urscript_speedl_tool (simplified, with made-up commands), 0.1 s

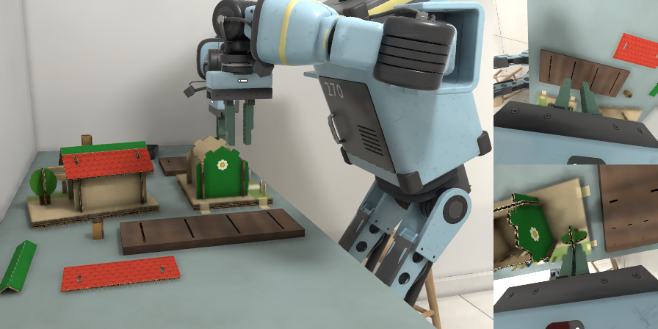R -66 265 1327, -1 100 0, -27 -1 96, 3. L -12 175 903, 1 100 0, -96 1 -28, 20. Base. Camera 361, 0 24 97, 100 -1 0

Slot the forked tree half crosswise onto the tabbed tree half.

right: speedl(in_tool([0.000, 0.001, 0.023, 0.00, 0.00, 0.00]), a=5)
right: rq_move(253)
left: speedl(in_tool([0.000, 0.000, 0.000, 0.00, 0.00, 0.00]), a=5)
left: rq_move(209)
set_base([0.000, 0.000, 0.00])
